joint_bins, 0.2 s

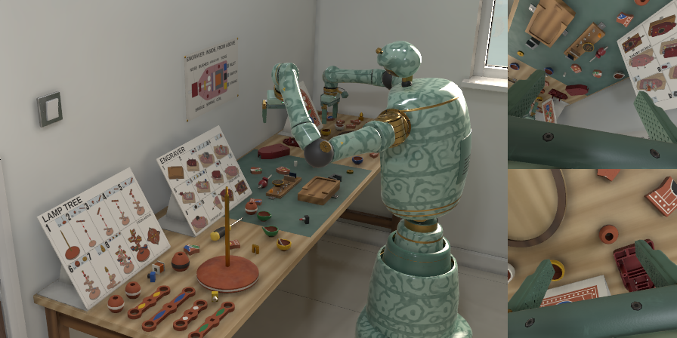R joints 99 57 -91 62 123 -105 43, 576 -495 129, 0 0 -100, 10 100 0, 100. L joints 86 66 -31 107 159 -135 37, 456 319 375, 24 -43 -87, 87 49 -1, 110. Torso joints 247. Base. Camera -456 2336 1079, 42 -83 -38, -89 -45 1

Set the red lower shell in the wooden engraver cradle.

128 128 128 127 128 128 127 232 129 128 128 128 128 128 129 255 128 139 119 146
